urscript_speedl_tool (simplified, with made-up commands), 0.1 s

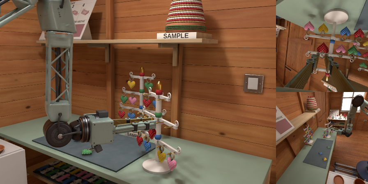R 41 288 943, 90 4 44, -44 -1 90, 26. Base. Camera 510, 0 17 99, 100 -1 0

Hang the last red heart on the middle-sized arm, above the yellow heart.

speedl(in_tool([-0.012, 0.000, 0.056, 0.00, 0.33, 0.05]), a=5)
rq_move(239)
set_base([0.000, 0.000, 0.00])
